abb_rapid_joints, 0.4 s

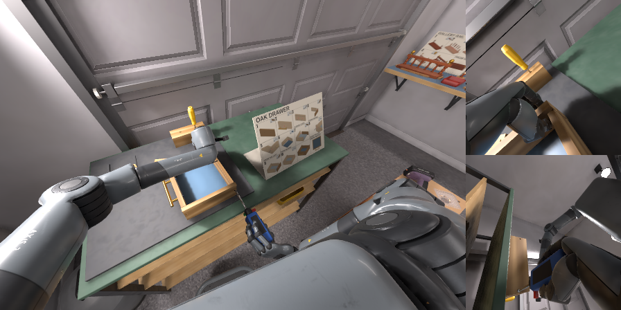R joints 19 64 -104 96 -124 -91 95, 264 -157 45, 98 18 3, -16 81 57, 35, tips 2 21 121, 25 67 124, 6 78 124, -14 68 120. L joints 68 18 -83 72 32 -69 89, 658 -67 71, 3 1 -100, -99 -10 -3, 8, tips 17 -33 122, 24 -58 126, 6 -56 126, -13 -55 122. Torso joints 722. Base. Camera 125 -26 634, 62 -22 -75, -33 -94 0
T_ROB_R: MoveAbsJ [18.6,64.1,-104.1,96.1,-124.0,-90.9,94.7], vmax, fine, tool0;
T_ROB_R: g_MoveTo 34.6;
T_ROB_R: Set_thumb [2.2,21.2,121.3];
T_ROB_R: Set_index [25.4,67.1,123.8];
T_ROB_R: Set_middle [5.6,77.5,124.2];
T_ROB_R: Set_ring [-14.5,67.8,120.5];
T_ROB_L: MoveAbsJ [67.9,17.9,-82.6,72.5,32.3,-68.6,88.9], vmax, fine, tool0;
T_ROB_L: g_MoveTo 7.7;
T_ROB_L: Set_thumb [17.3,-32.8,122.3];
T_ROB_L: Set_index [24.4,-57.7,125.6];
T_ROB_L: Set_middle [5.6,-56.3,126.0];
T_ROB_L: Set_ring [-13.3,-54.8,121.7];
Set_torso [722.2];
Set_base [0.0,0.0,0.0];

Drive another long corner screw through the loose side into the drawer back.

T_ROB_R: MoveAbsJ [19.9,64.2,-103.7,96.2,-123.4,-89.9,96.2], vmax, fine, tool0;
T_ROB_R: g_MoveTo 19.3;
T_ROB_R: Set_thumb [20.4,68.2,101.9];
T_ROB_R: Set_index [23.0,43.7,114.6];
T_ROB_R: Set_middle [5.6,62.4,120.8];
T_ROB_R: Set_ring [-14.5,62.3,119.4];
T_ROB_L: MoveAbsJ [67.8,17.7,-82.4,73.6,32.8,-69.2,89.0], vmax, fine, tool0;
T_ROB_L: g_MoveTo 0.0;
T_ROB_L: Set_thumb [23.4,-74.5,98.5];
T_ROB_L: Set_index [22.3,-26.9,109.1];
T_ROB_L: Set_middle [5.6,-38.1,116.4];
T_ROB_L: Set_ring [-12.1,-46.4,117.9];
